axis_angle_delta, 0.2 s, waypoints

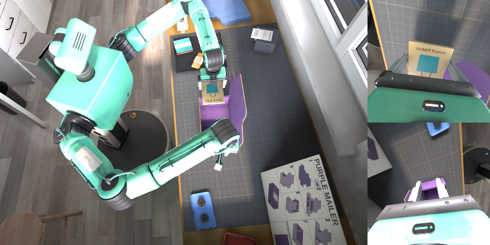R 677 -117 221, -1 0 -100, -96 -28 1, 38. L 544 229 133, -1 1 -100, 93 38 0, 105. Base. Camera 700 -398 1101, -21 37 -90, 94 33 -8

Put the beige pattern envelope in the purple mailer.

right position: 0.0 -0.1 0.0; rotation: 0.29 -0.03 -0.96 0.8
left position: 2.4 -5.5 -0.4; rotation: -0.14 0.01 0.99 3.5; gripper: 10.2
base: 0.0 0.0 0.0
